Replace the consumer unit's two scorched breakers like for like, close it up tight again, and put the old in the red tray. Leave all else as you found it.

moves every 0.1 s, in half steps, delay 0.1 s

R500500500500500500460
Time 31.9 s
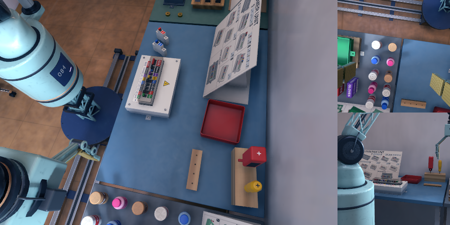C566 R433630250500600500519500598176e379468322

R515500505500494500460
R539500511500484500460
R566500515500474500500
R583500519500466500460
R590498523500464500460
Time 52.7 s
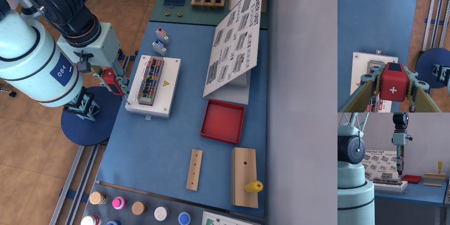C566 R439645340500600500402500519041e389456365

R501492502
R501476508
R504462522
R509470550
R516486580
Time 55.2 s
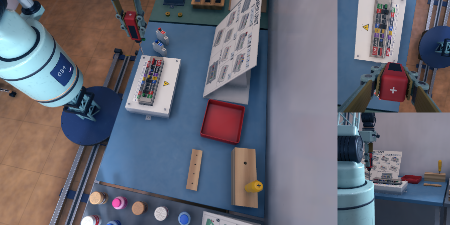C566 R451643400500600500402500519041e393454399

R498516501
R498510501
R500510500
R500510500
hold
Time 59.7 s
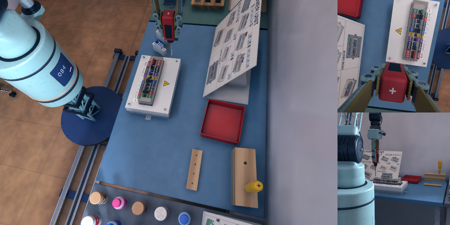C566 R487640394499600501402499518041e412465395

R512508493
R500504500
hold
hold
hold
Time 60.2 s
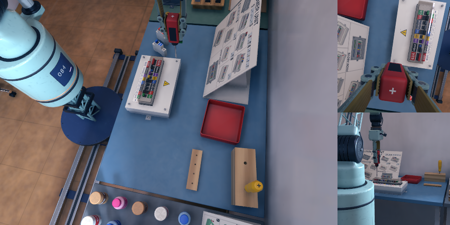C566 R489641393501600500402501518041e413466395

R499512498
R499522496
R499524496501500497500
R497516499
R498512501
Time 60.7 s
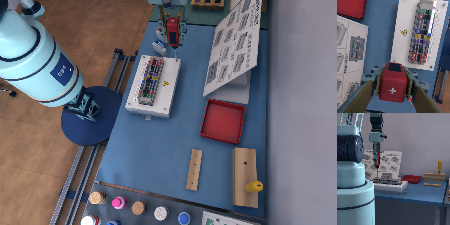C566 R489646393501600500402501518041e416467395

R500512500
R500510500
R500512500
R500512500
hold
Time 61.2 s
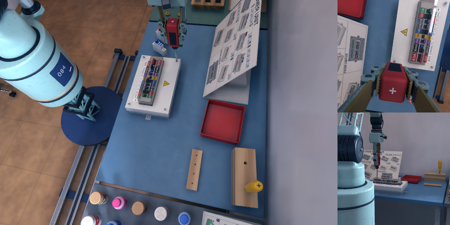C566 R489646393502600501402502519041e416468395

hold
hold
hold
R500512500
hold
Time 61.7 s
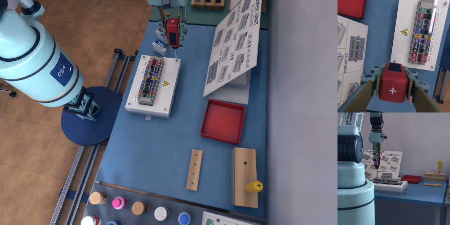C566 R489646393502600501402502519041e416468395

hold
hold
hold
R500512500
hold
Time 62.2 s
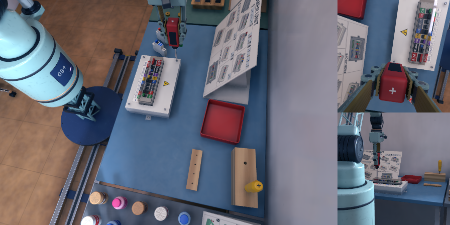C566 R489646393502600501402502519041e416468395

hold
hold
hold
R498512501
hold
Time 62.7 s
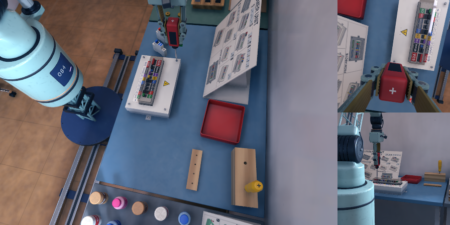C566 R489646393502600501402501519041e416468395

hold
hold
hold
R500512500
hold
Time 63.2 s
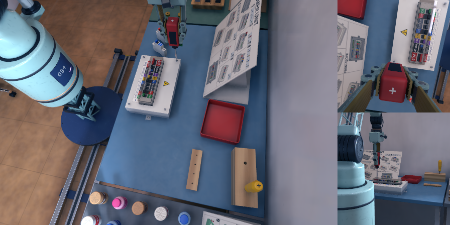C566 R489645393502600500402502519041e415467395

hold
hold
hold
R500512500
hold
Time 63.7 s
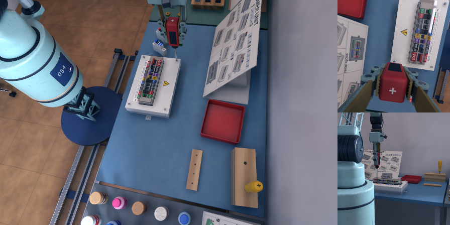C566 R489645393502600501402502519041e416467395

hold
hold
R500502500
R500490500
R501464497
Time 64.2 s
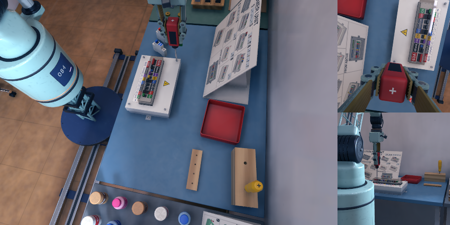C566 R489645393502600500402502518041e415467395

R505438492
R517434467
R534452439
R548476415501498502500
R553492404
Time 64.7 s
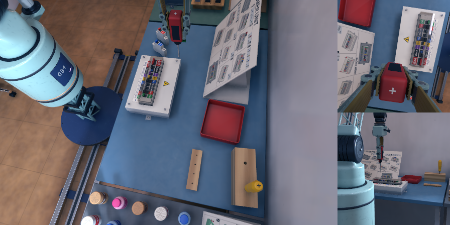C566 R495633382501600501402501518041e411464389

R555500399
R552500398497498497500
R551498399
R551498401
R553500400497498497500
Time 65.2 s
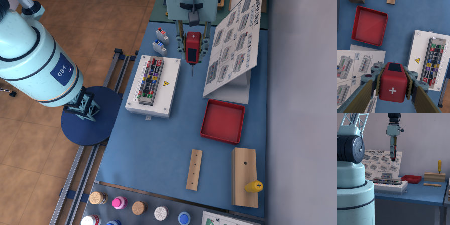C566 R508632356501600502401501516041e419472375

R553500400
R553500400497498497500
R553498400
R553500400497498497500
R554500402
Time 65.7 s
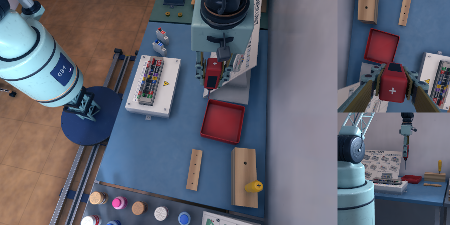C566 R522632330500600502401500514041e428483360

R553500400497498497500
R554500402
R553500400497498497500
R553500400
R553500400497498497500
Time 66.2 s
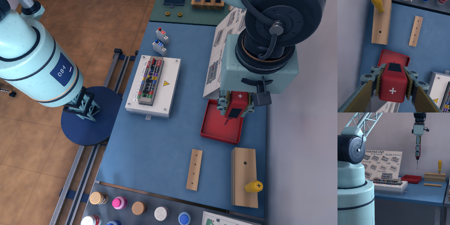C566 R534632306500600502401500512041e436494349

R554500402
R553502404496498495500
R549508410
R535524435
R520538464497500497500
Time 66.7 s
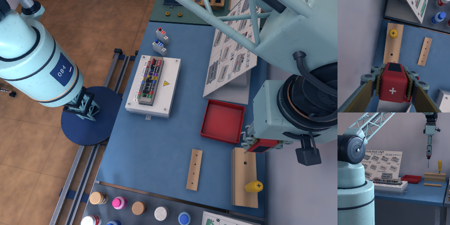C566 R547634280500600503401500511041e446518332

R508534488
R503518497
hold
hold
hold
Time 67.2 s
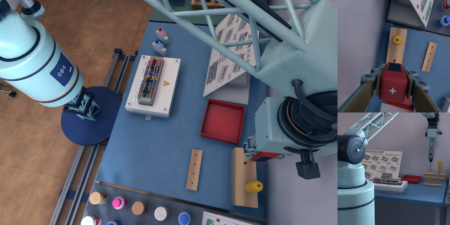C566 R548640279502600501401502511041e448520331

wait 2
R500514500
R500530500
R500546500
R498548501
R498558501
